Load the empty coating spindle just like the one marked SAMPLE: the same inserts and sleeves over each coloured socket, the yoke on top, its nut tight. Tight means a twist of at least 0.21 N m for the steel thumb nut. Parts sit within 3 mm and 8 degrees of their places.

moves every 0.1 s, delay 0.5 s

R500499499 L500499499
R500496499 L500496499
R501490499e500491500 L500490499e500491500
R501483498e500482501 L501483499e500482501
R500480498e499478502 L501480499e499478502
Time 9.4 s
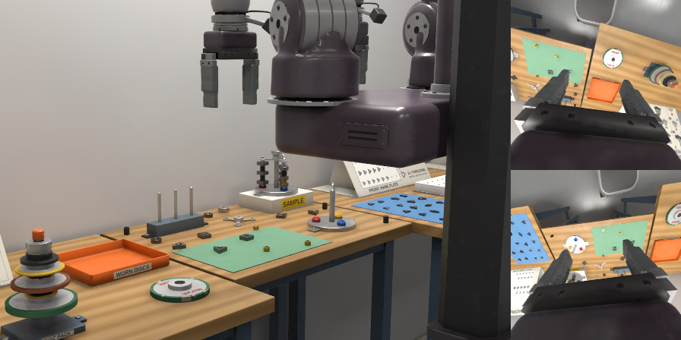C510 R548518623500600499433500426094e574413580 L487525567500600499434499425094e507417524

R500483499e499483501 L501484498e500483501
R500490499e500491500 L500491499e500491500
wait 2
R501499499
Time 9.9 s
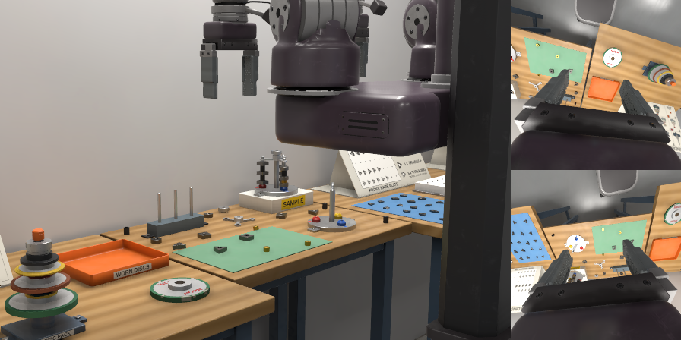C510 R548512623500600499433500426094e574408579 L487519567500600499434499425094e507411524

B501495499
B502486498
B504473497
B506462495
B508452493
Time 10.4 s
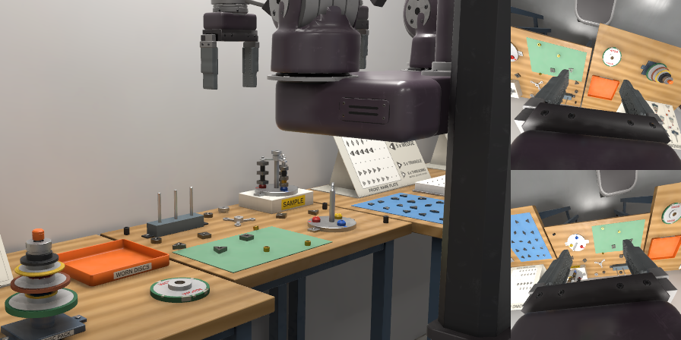C510 R548509623500600499433500426094e574405580 L487517567500600499434499425094e507409524

B509445492
L501499501 B509439492
B509437491
B509437491
B509441492
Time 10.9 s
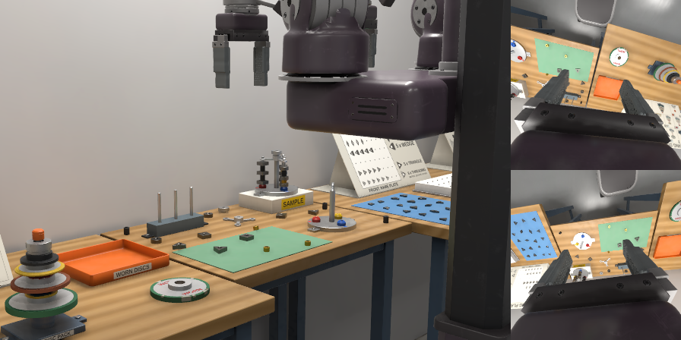C510 R558509636500600500432500427094e584405593 L496517581500600499432499426094e516409538

B509445493
B508453493
B506463494
B504474496
B502486499
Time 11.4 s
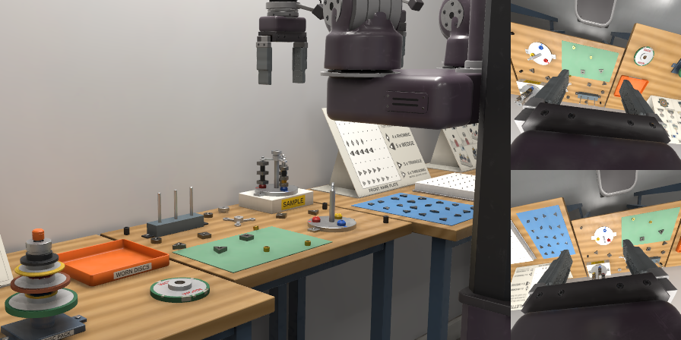C510 R580509664500600499430499429094e604405619 L516517611500600499430499428094e534409566

B505496500
B515501500
B529501500
B542500500
B551500500
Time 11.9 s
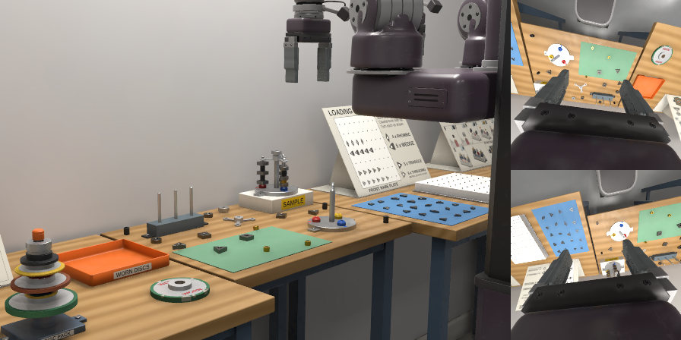C510 R593510679500600499429499430094e615405633 L528517627500600499429499430094e544408582

B555500500
B553500500
B547500500
B535500501
B522500501
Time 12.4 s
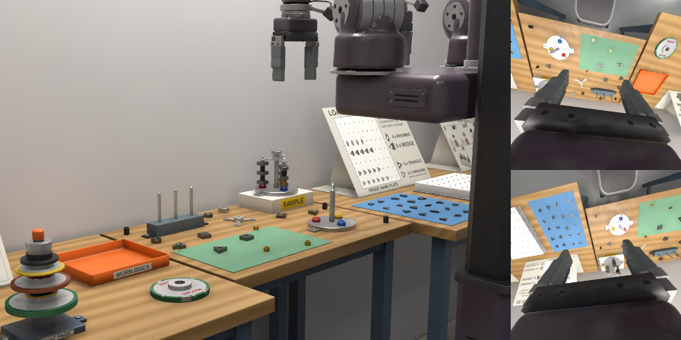C510 R581509689500600499429500430094e603405645 L516517637500600499429499430094e532409594

hold
hold
hold
hold
hold
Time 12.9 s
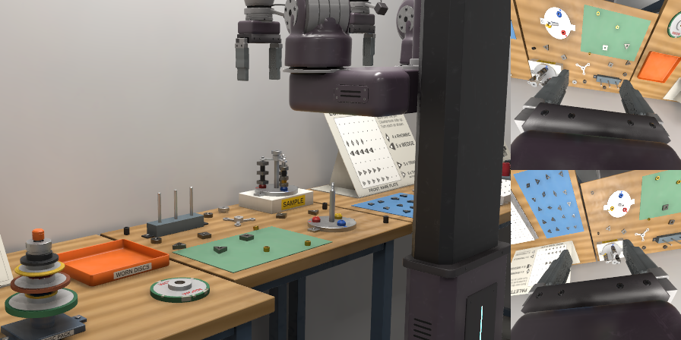C510 R564510706500600499429500430094e589405659 L500517653500600499429499429094e518408608

R498507501500501500460 L493506502500500500460
R500515499501502500460 L489511502501500500460
R502526497501503500460 L482521503501500500460
R503536496501505500476 L476531504501500500476
R503545496500507500500 L470539505
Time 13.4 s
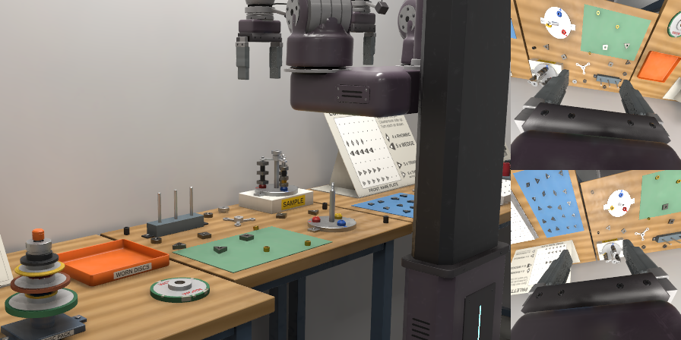C510 R565509705500600499429500430094e588405660 L501517653500600499429499429094e517409609

R503550496500508501500 L467541507
R503552496501508501500 L465542507
R505552494501508500500 L465542507
R506551492501509500500 L466542506
R507550491501509501500 L466541505
